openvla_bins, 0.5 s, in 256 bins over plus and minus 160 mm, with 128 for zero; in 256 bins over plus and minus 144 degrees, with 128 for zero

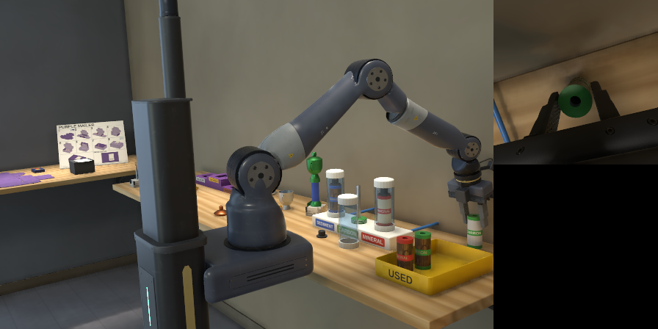R 638 156 1463, 27 91 30, 53 11 -84, 44. Base. Camera 503, -5 -99 -16

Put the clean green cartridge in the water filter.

125 105 125 128 128 128 83 128 128 128
